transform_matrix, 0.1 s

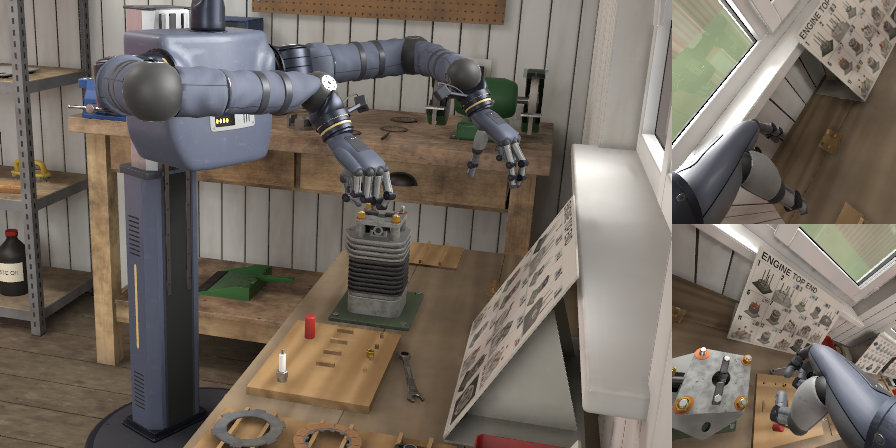R 531 -64 205, 0 0 -100, 100 0 0, 11, tips 18 29 106, 18 66 108, 7 43 74, -10 40 66, -21 39 59. L 554 331 208, -1 0 -100, -100 4 1, 94, tips 15 8 124, 24 -101 125, 6 -101 125, -10 -41 66, -21 -39 60. Base. Camera 1395 -1182 608, -61 74 -29, 76 65 4
right matrix: 0.002 1.000 0.003 0.531 1.000 -0.002 0.000 -0.064 0.000 0.003 -1.000 0.205; gripper: 0.011; thumb: 0.018 0.029 0.106; index: 0.018 0.066 0.108; middle: 0.007 0.043 0.074; ring: -0.010 0.040 0.066; little: -0.021 0.039 0.059
left matrix: -0.040 -0.999 -0.007 0.554 -0.999 0.040 -0.004 0.331 0.004 0.006 -1.000 0.208; gripper: 0.094; thumb: 0.015 0.008 0.124; index: 0.024 -0.101 0.125; middle: 0.006 -0.101 0.125; ring: -0.010 -0.041 0.066; little: -0.021 -0.039 0.060
base: 0.000 0.000 0.000

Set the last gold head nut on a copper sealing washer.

right matrix: -0.102 0.995 0.003 0.557 0.995 0.102 0.000 -0.090 0.000 0.003 -1.000 0.177; middle: 0.006 0.043 0.074; ring: -0.010 0.040 0.065; little: -0.022 0.039 0.059
left matrix: -0.040 -0.999 -0.007 0.555 -0.999 0.040 -0.003 0.331 0.004 0.007 -1.000 0.208; thumb: 0.015 0.007 0.124; little: -0.021 -0.039 0.059
